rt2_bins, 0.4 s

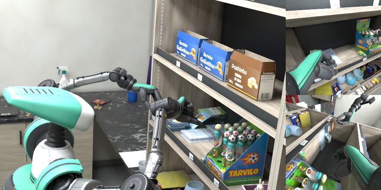R 512 -106 182, 90 -5 -42, 6 100 1, 18, tips 15 24 124, 15 70 125, 6 43 74, -10 40 66, -22 40 59. L 472 197 124, 20 -56 -81, -95 10 -30, 5, tips 15 -37 125, 21 -57 125, 4 -57 125, -13 -57 122, -28 -60 109. Base. Camera -201 -1465 745, 33 89 -30, 94 -33 5

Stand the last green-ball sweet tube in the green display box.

0 138 135 94 133 178 102 208 128 128 128 128 128 128 128 128 128 128 128 128 128 128 128 128 128 128 128 128 128 241 128 128 128 128 128 128 128 128 128 128 128 128 128 128 128 128 128 128
